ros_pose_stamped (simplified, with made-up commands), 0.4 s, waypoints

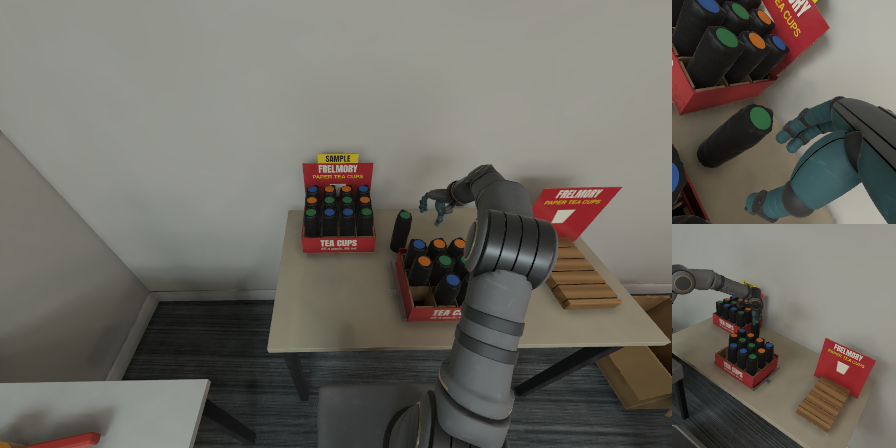R 598 -135 983, -1 0 -100, 93 38 -1, 52, tips 13 7 105, 18 71 106, 3 72 105. Base. Camera 21 157 1541, 70 -1 -71, -2 -100 0
pose: {position: {x: 0.5979, y: -0.1355, z: 0.9825}, orientation: {x: -0.557, y: -0.830, z: 0.004, w: 0.006}}
gripper: {position: 0.0515}
thumb: {thumb_x: 0.0126, thumb_y: 0.0073, thumb_z: 0.1047}
index: {index_x: 0.0182, index_y: 0.0710, index_z: 0.1057}
middle: {middle_x: 0.0034, middle_y: 0.0717, middle_z: 0.1050}
base: {forward: 0.0000, left: 0.0000, turn_left: 0.000}

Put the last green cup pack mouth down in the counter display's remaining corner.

pose: {position: {x: 0.6616, y: -0.0874, z: 0.9565}, orientation: {x: -0.609, y: -0.793, z: 0.001, w: 0.001}}
gripper: {position: 0.0519}
thumb: {thumb_x: 0.0126, thumb_y: 0.0074, thumb_z: 0.1046}
index: {index_x: 0.0182, index_y: 0.0712, index_z: 0.1057}
middle: {middle_x: 0.0035, middle_y: 0.0722, middle_z: 0.1052}
base: {forward: 0.0000, left: -0.0001, turn_left: 0.000}
